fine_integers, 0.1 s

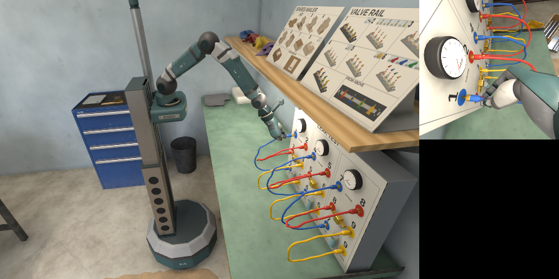R 642 -280 297, 69 31 -65, -18 -81 -56, 0, tips 13 35 126, 17 51 126, 6 46 63. Base. Camera 190 -1246 909, 6 85 -52, 99 -10 -6
64250,-27993,29710,-24273,5257,-9178,0,1258,3492,12594,1659,5127,12555,641,4565,6252,0,0,0

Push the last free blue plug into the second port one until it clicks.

64940,-28044,30231,-24253,5180,-9225,0,1916,7301,10842,2420,1741,10610,643,4563,6262,3,-10,-1
